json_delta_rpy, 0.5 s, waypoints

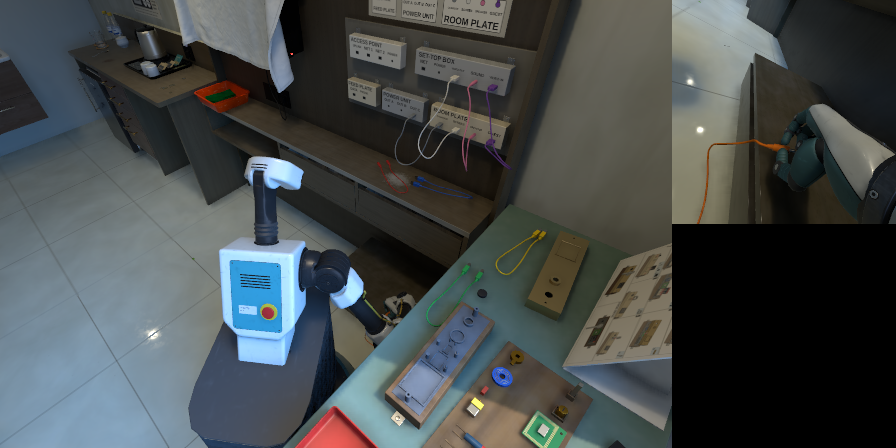R 440 -342 207, 13 19 -97, 85 49 21, 1, tips 18 34 107, 19 55 108, 6 45 62, -10 43 56, -22 41 51. Base. Camera -501 -353 1643, 71 16 -68, 15 -99 -7

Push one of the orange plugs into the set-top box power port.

{"arm": {"position": {"x": 5.3, "y": -52.4, "z": 7.3}, "rotation": {"roll": -11.8, "pitch": 9.3, "yaw": 4.4}, "grip": 0.00, "thumb": {"thumb_x": 0.4, "thumb_y": 3.8, "thumb_z": -1.9}, "index": {"index_x": 0.7, "index_y": -4.9, "index_z": -2.7}, "middle": {"middle_x": 0.0, "middle_y": -0.8, "middle_z": 0.5}, "ring": {"ring_x": -0.1, "ring_y": 0.2, "ring_z": -0.1}, "little": {"little_x": 0.3, "little_y": 0.0, "little_z": -0.1}}}
